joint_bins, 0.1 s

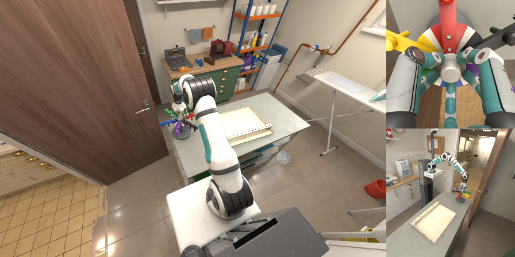R joints 2 49 77 0 54 -126, 704 -25 203, 0 0 -100, -56 83 0, 42, tips 0 -29 146, 28 -9 147, 17 24 146, -17 24 147, -28 -9 146. Torso joints 842. Base. Camera 14 157 933, 58 -25 -78, -39 -92 0

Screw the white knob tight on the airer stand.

128 128 128 129 128 94 63 128 130 128 126 129 128 127 127 128 130 126 128 130 129 128 128 128 128 128
